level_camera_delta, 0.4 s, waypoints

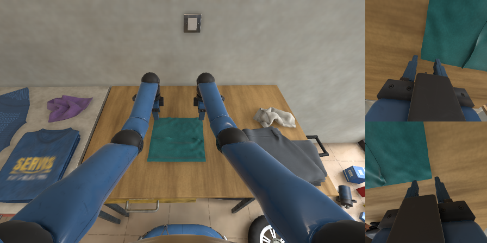R 101 681 586, 0 100 -1, 1 1 100, 44. L -141 680 588, 0 100 0, 0 0 -100, 44. Base. Head 0 52. Camera 1532, 0 79 62, 100 0 0

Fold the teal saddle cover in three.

R498537504501500500500 L498537505501500500500 B500500500 E499500
